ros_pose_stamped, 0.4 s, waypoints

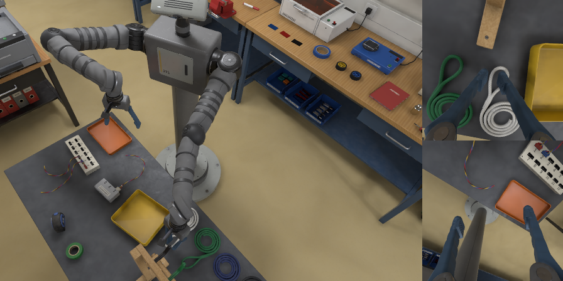R 429 -101 213, 0 0 -100, 29 -96 0, 124. L 767 302 39, 20 -7 -98, -34 -94 0, 20. Camera 1071 517 1281, -55 -17 -82, -38 92 6
right_pose: {position: {x: 0.4294, y: -0.1008, z: 0.2135}, orientation: {x: -0.989, y: -0.149, z: 0.000, w: 0.001}}
right_gripper: {position: 0.1240}
left_pose: {position: {x: 0.7673, y: 0.3016, z: 0.0391}, orientation: {x: 0.979, y: -0.170, z: 0.108, w: 0.018}}
left_gripper: {position: 0.0202}

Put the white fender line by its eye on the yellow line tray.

left_pose: {position: {x: 0.7669, y: 0.3026, z: 0.0114}, orientation: {x: 0.980, y: -0.166, z: 0.110, w: 0.021}}
